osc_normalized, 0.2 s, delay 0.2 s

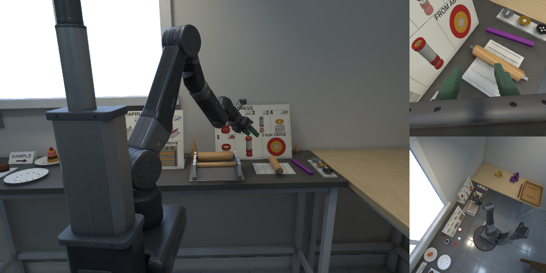R 581 -379 184, 46 -61 -64, -75 -66 9, 50. Base. Camera -648 -303 496, 96 12 -26, 12 -99 -2

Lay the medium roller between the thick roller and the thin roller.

[0.051, -0.140, -0.020, 0.070, -0.019, 0.207, 0.09, 0.000, 0.000, 0.000]
